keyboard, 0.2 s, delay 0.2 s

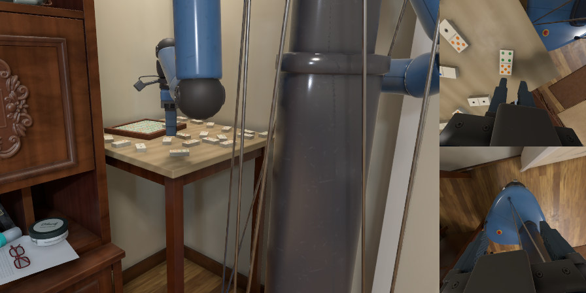R 347 265 883, 0 100 0, 77 0 -64, 94. L -137 217 964, 0 100 0, 6 0 -100, 22. Base. Camera 1078, 1 26 96, 100 -2 0

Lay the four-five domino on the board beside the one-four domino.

L> d7 f10 w9 z40
